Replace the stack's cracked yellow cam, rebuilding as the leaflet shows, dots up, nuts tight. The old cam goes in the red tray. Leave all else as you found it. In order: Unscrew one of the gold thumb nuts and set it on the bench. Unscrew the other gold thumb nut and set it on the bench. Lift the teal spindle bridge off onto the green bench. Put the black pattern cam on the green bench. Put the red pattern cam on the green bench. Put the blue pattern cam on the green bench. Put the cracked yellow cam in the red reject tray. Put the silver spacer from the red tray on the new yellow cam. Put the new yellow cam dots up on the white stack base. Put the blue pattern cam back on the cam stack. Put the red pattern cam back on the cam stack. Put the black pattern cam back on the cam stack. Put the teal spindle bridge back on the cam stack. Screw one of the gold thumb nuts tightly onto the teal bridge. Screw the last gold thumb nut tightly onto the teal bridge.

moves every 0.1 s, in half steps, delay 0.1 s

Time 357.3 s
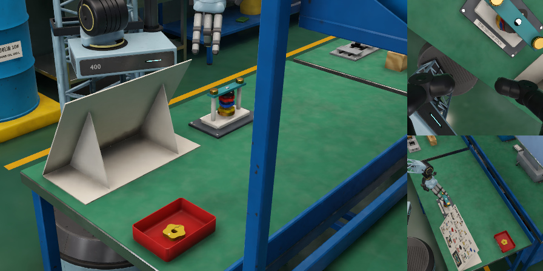C528 R510634667501600497490497401048t500463658i530625657m500534660r470625657e424499711

done
